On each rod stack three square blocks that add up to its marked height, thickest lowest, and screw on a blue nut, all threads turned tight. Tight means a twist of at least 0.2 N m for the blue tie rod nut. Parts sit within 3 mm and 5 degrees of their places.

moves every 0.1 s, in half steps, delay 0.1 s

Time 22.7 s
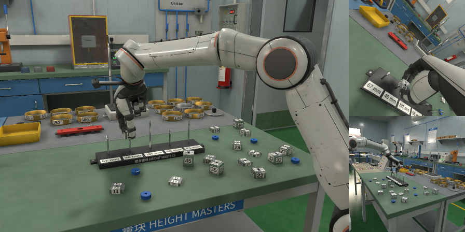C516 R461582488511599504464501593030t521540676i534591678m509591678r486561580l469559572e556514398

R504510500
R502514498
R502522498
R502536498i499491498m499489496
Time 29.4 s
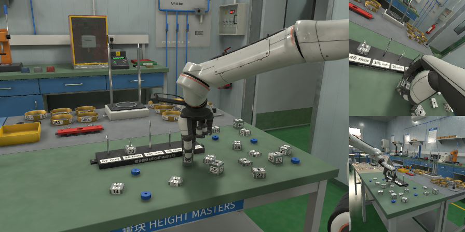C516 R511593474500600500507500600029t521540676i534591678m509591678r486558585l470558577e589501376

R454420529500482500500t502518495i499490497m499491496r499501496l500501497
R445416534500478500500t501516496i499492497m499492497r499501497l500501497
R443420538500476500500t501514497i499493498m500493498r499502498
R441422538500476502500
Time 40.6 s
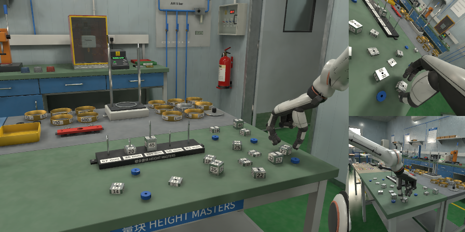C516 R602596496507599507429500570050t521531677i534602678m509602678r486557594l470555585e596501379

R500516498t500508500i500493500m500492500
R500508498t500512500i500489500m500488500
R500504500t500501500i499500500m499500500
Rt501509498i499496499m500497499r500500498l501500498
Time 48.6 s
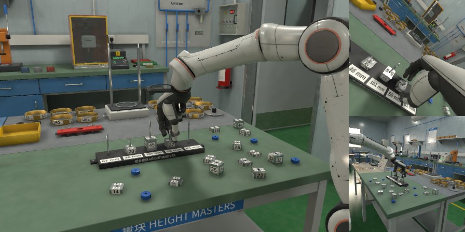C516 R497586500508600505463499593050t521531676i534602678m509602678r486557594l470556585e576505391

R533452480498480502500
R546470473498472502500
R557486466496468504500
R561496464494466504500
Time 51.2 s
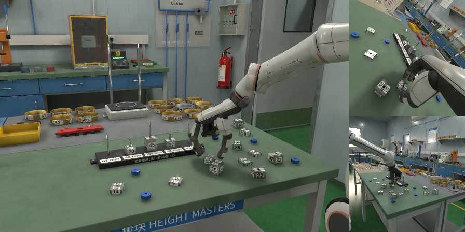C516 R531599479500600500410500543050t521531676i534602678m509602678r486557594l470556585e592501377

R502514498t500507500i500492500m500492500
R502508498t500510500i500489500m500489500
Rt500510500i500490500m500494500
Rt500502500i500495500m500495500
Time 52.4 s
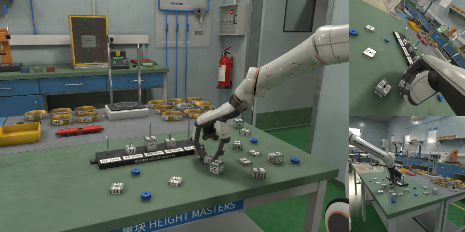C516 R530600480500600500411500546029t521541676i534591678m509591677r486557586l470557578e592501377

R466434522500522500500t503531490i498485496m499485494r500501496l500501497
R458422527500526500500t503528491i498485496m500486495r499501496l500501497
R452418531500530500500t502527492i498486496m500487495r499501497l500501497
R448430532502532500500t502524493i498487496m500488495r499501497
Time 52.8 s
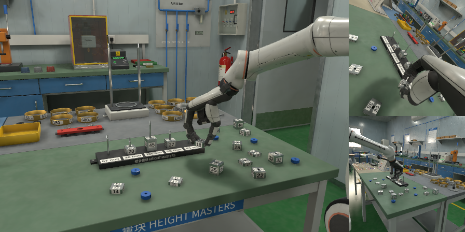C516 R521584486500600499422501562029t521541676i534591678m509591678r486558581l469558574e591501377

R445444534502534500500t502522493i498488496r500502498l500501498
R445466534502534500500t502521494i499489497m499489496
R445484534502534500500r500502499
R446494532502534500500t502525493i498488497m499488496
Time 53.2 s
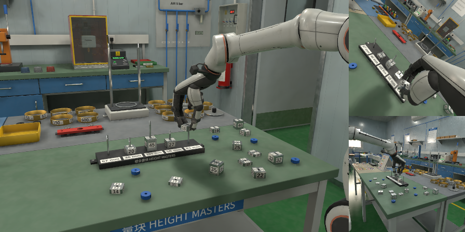C516 R510576493500600499438501578029t521540676i534591678m509591678r486560580l469559572e588502381

R448498530502532500500i498488496m499488495
R456502527502528500500
R464506524502524500500t502524493
R475508516502516500500
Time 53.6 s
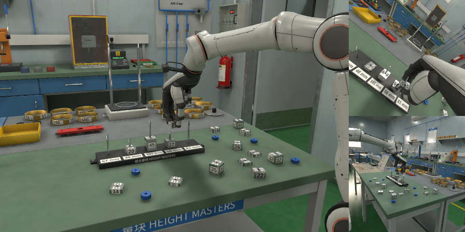C516 R499576500500600499460501591029t521541676i533591678m508591678r486561579l469559572e579504391

R485508509502510500500
R496506502t502526492i498487496
R502502498
hold
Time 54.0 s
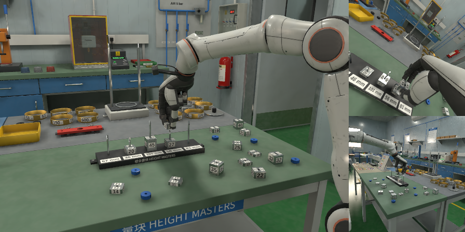C516 R496578501500600500464500593029t521541676i533591678m508591678r486561579l469559572e577505392

R502498500
hold
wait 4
R502500498502498502500
R502504498
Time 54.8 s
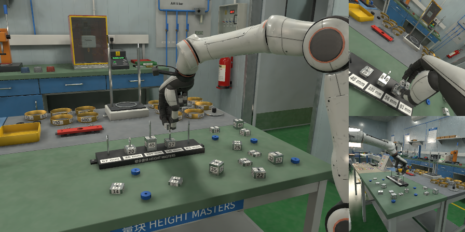C516 R496578502500600500463500593029t521541676i533591678m508591678r486561579l469559572e577505392

R504508496
R502508498
R502508498
R502508498
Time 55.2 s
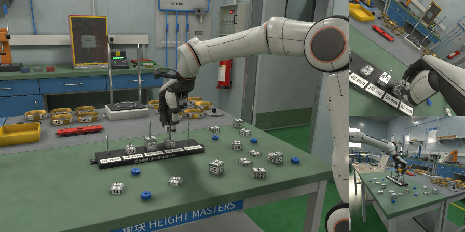C516 R496581501499600501463499593029t521541676i533591678m508591678r486561579l469559572e577505392

R502510498
R502514498
R502524498
R502530500t502520494i499490497m500490496
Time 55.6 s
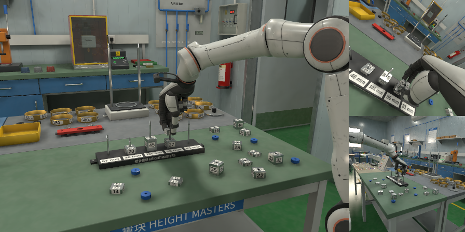C516 R496584501499600501463499593029t521541676i533591678m508591678r486561579l469559572e577505392

R502526500t500507498i500497499m500497499
R502518498t500499500i500501500m500501500
R502506498t500499500i500501500m500501500
Rt500499500i500502500m500502500
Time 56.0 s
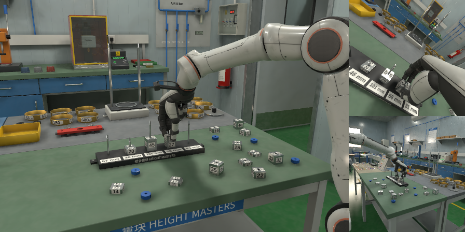C516 R496590502499600501463499593032t521539676i533592678m508592678r486561579l469559572e576505393

Rt500498500i500502500m500502500
Rt500495500i500506500m500506500r500499502l500499502
Rt500492500i500508500m500508500r500496504
Rt500494500r500497509l501497507
Rr500499506l501498505
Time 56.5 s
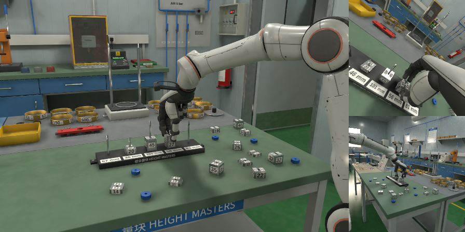C516 R496590502499600501463499593047t521532676i533600678m509600678r486558582l469558574e576505393

R502496498r500500504l502497505
R502488498r500500503l501499506
R502474500
R510452507r500500503
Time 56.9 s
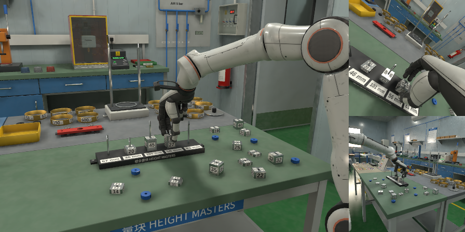C516 R496589501499600501463499593050t521531676i533602678m509602678r486557589l470555581e577505393

R519434515r500500503
R536432529r500500503l500500501
R553442542
R570460557500502500500
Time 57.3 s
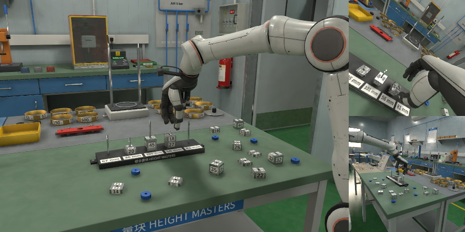C516 R502576506500600501463499593050t521530676i533602678m509602678r486557593l470555584e579505393

R578480564
R581494568500502500500
R581498568500504500500
R582496566
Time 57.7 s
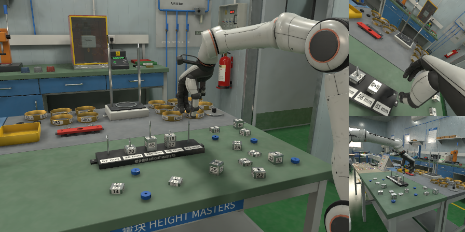C516 R519572520499600500464500593050t521530676i533602678m509602678r486557593l470555585e581507399

R582498566
R581498568502504500500
R581498568
R582498566502504500500
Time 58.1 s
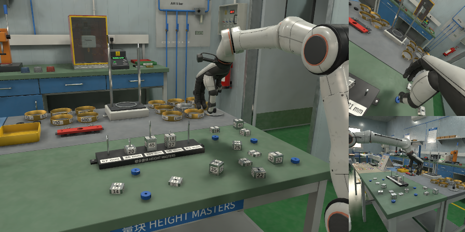C516 R534572533499600500466500594050t521530676i533602678m509602678r486557593l470555585e582509406

R580498566
R579498568500504498500
R581500568
R580504566502502500500
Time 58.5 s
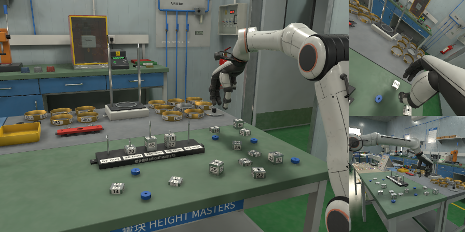C516 R552571548500600500468500595050t521530676i533602678m509602678r486557593l470555585e585515418

R578510564502504500500
R570530557
R561550550
R542562533502502500500
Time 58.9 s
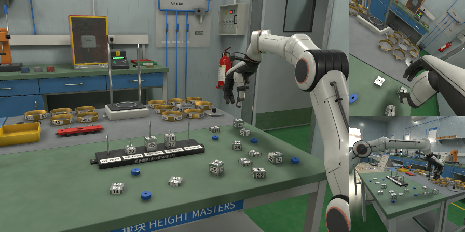C516 R568575562500600499470501595050t521530676i533602678m509602678r486557593l470555585e590524431

R525564520
R510552507
R502532500
R498510496
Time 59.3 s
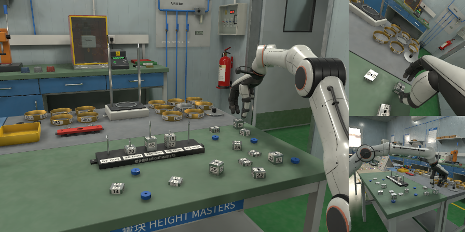C516 R575589568500600499470501595050t521530676i533602678m509602678r486557593l470555585e592528435

hold
hold
hold
hold
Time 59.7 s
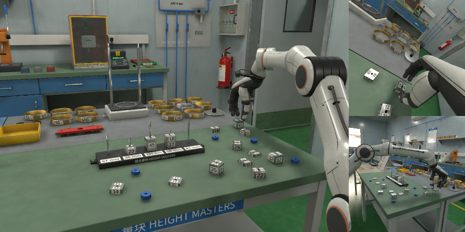C516 R575590567500600500470500596050t521530676i533602678m509602678r486557593l470555585e592527434

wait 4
R498500498
hold
R500498498
hold
hold
R500500498
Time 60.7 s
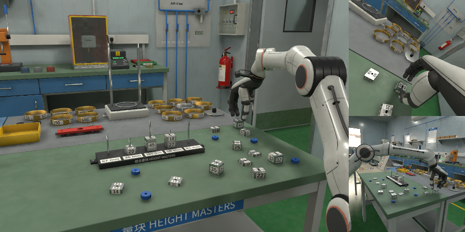C516 R574590567500600500470500596050t521530676i533602678m509602678r486557593l470555585e592527434

R500504498
R500512498
R500518498
R498520498
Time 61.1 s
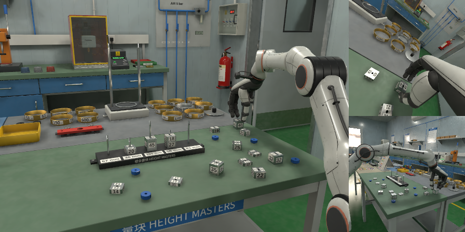C516 R574593567500600500470500596050t521530676i533602678m509602678r486557593l470555585e592527434

R498518498t500502500i500498500m500497500
R500514498t500507500i500492500m500492500
R500508498t500511500i500489500m500489500
Rt500510500i500494500m500495500
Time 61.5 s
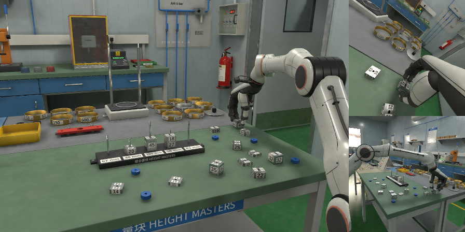C516 R574596567500600500470500596036t521537676i534594678m509594678r486557593l470555585e592527434

Rt500502500i500495500m500495500
Rt501503499i500497499m500497499
Rt502518495i499490497m500490496r500500497l501501497
Rt504533489i498484495m500484493r500500496l501501496
Rt504537487i497483495m499483493r500500496
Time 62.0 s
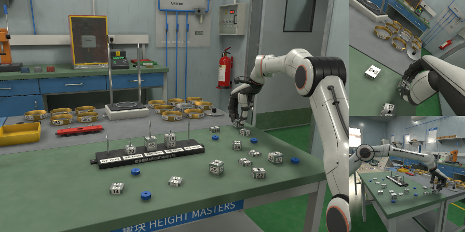C516 R574597567500600500470500596030t521540676i534591677m509591677r486557592l470556583e592527434

R500494498t504537487i497482495m499482493r500500496l501501496
R493486491i497482494r500500496
R483472483t504535488r500501496l501501497
R466448468t503532489i498483494m499484493r500501496l500501497
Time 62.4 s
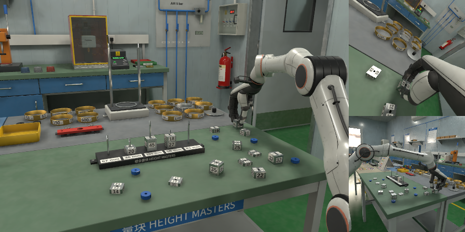C516 R572595566500600500470500596029t521541676i533591678m509591678r486557586l470557578e591526433

R455426455t503529491i498485496m499486494r499501496l500501497
R450418446500498500500t503526492i499487496m500487495r499501496l500501497
R446418444t502524493i499488497m500488496l500501497
R444422442t502522494i499488497m500489496r500502498
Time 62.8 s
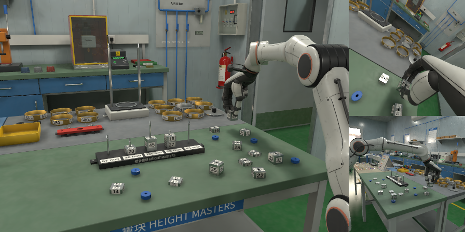C516 R563581557500600501470499595029t521541676i534591678m509591678r486558582l469559574e589519425

R440426440498496500500t502521494i498489497r500502498l500501498
R436436435t502520495i498490497m499489496
R433452431t502519495m499490496r499502499
R427470427498496500500
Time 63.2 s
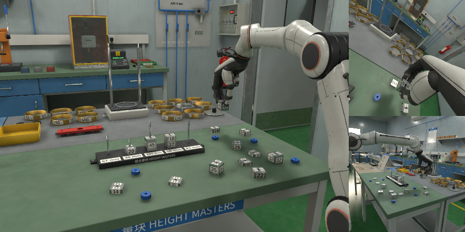C516 R548566542500600501468499595030t521540676i533591678m509591678r486560579l469560572e585511411

R427484425i499491497
R427494423498496500500
R425496424
R427496425498498500500t502521494i499490497
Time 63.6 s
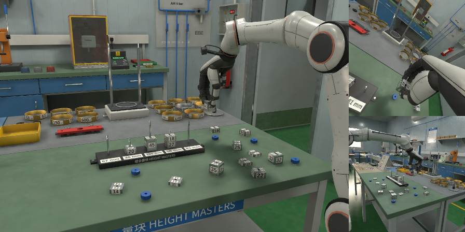C516 R533565527500600501466499594030t521540676i534591678m509591678r485561579l469560572e584507402

R427496425498496500500t502522494m500489496
R437496433i498489497
R446500444t502523494
R465504461500498500500
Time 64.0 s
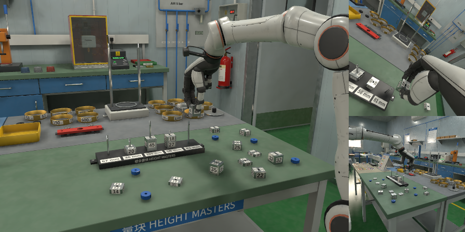C516 R518565513500600501465499594030t521540676i534591678m509591678r485561579l469560572e583504393

R480506476
R493504487t501521494i499489497
R498504496
Rt501520494i499490497m499490496
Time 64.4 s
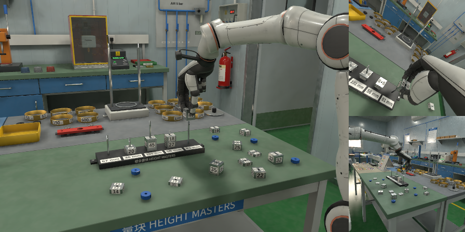C516 R514567508501600501464499593029t521540676i534591678m509591678r485561579l469560572e583504390

R502496500498500502500
Rt501519495
R502496498
Rt502520494
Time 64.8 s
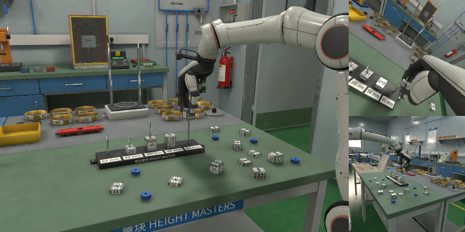C516 R514568508500600500464500593030t521540676i534591678m509591678r485561579l469560572e582504390

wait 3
Rt502521494m499489496
R504494498t502522494i498489497
Rm500489495
R504496498
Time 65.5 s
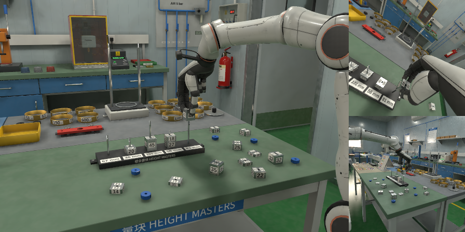C516 R514567508500600500464500593030t521540676i533591678m509591678r485561579l469560572e583504390

hold
hold
R502496498502498500500
R502498498
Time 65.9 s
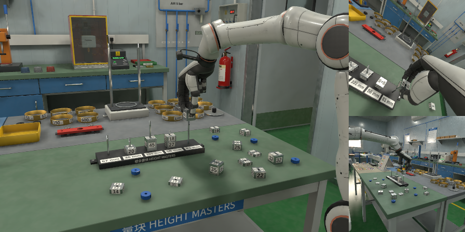C516 R514568508500600500463500593029t521540676i533591678m509591678r485561579l469560572e583504390

R500500496
hold
hold
R502496498
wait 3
R502498498
hold
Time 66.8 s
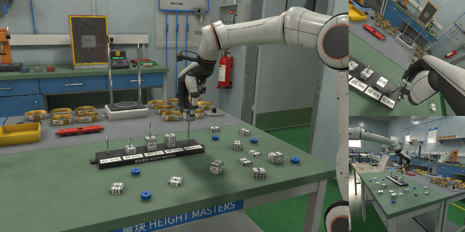C516 R514568508500600501463499593029t521540676i533591678m509591678r485561579l469560572e583504390

R502502500
R502504500
R504508498
R502508498
